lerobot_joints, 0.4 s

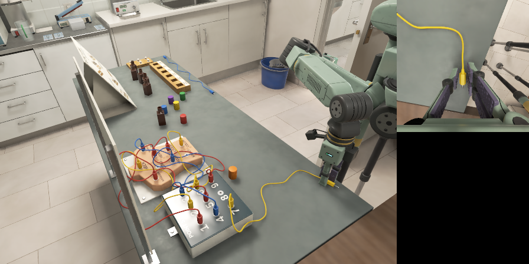R joints 80 106 -68 146 -63 88 144, 480 -7 18, 0 0 -100, -97 -25 0, 18. Torso joints 568. Base. Camera 1032 283 611, -35 -71 -60, -87 49 -7
{"j1.pos": 80.1, "j2.pos": 106.4, "j3.pos": -68.4, "j4.pos": 145.8, "j5.pos": -63.4, "j6.pos": 87.8, "j7.pos": 144.1, "grip.pos": 15, "t1.pos": 567.8, "forward.pos": 0.0, "left.pos": 0.0, "turn_left.pos": 0.0}

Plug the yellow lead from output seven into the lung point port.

{"j1.pos": 79.7, "j2.pos": 107.4, "j3.pos": -66.4, "j4.pos": 143.9, "j5.pos": -61.3, "j6.pos": 89.3, "j7.pos": 143.0, "grip.pos": 9, "t1.pos": 567.9, "forward.pos": 0.0, "left.pos": -0.2, "turn_left.pos": 0.0}
